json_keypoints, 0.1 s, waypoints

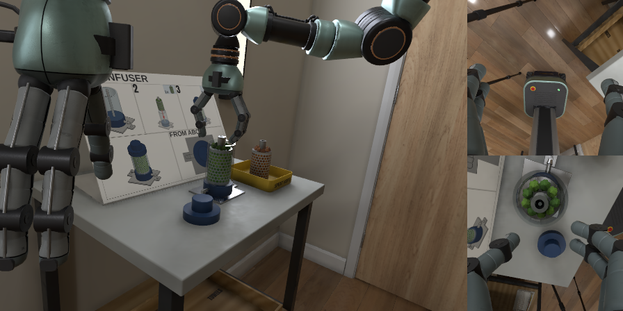R 473 -398 157, 0 0 -100, -91 42 0, 58, tips 0 -38 146, 12 37 146, -12 37 147. L 622 30 188, 0 0 -100, 0 -100 0, 126, tips 0 75 145, 12 -74 147, -12 -74 147. Base. Camera 534 277 297, -14 -95 -27, -99 12 9
{"right": {"points": [473.0, -398.4, 277.5, 508.5, -414.6, 157.5, 437.5, -382.1, 157.5], "thumb": [0.0, -38.3, 145.6], "index": [11.5, 37.0, 146.4], "middle": [-11.5, 36.7, 147.0]}, "left": {"points": [621.9, 29.6, 307.8, 621.7, -43.1, 187.6, 621.6, 103.0, 188.0], "thumb": [0.0, 75.1, 145.4], "index": [11.5, -74.1, 146.5], "middle": [-11.5, -74.1, 146.5]}, "base": [0.0, 0.0, 0.000]}

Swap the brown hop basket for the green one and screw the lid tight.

{"right": {"points": [485.9, -359.7, 245.1, 521.5, -376.8, 124.9, 449.1, -342.6, 125.3], "thumb": [0.0, -39.6, 145.5], "index": [11.5, 38.3, 146.3], "middle": [-11.5, 38.0, 147.0]}, "left": {"points": [622.2, 30.3, 307.4, 622.1, -42.6, 187.4, 622.0, 103.5, 187.5]}, "base": [-0.2, 0.2, 0.000]}
